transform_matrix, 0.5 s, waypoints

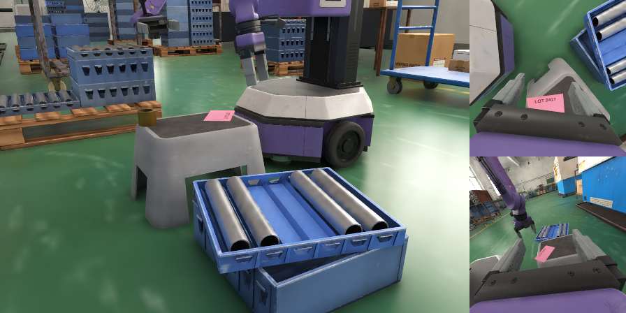R 518 -101 469, 0 100 -7, 100 -1 -8, 94. L 355 227 334, -13 16 -98, 79 62 0, 88. Camera 928 1144 496, -45 -83 -34, -88 48 -1
right matrix: 0.078 0.997 0.001 0.518 0.070 -0.007 0.998 -0.101 0.994 -0.078 -0.070 0.469; gripper: 0.094
left matrix: -0.603 0.787 -0.127 0.355 0.771 0.616 0.162 0.227 0.206 0.000 -0.979 0.334; gripper: 0.088

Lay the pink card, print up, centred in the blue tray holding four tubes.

right matrix: 0.078 0.997 0.001 0.518 0.069 -0.006 0.998 -0.101 0.995 -0.078 -0.070 0.469
left matrix: -0.036 0.999 -0.012 0.393 0.941 0.038 0.338 0.184 0.338 0.000 -0.941 0.306
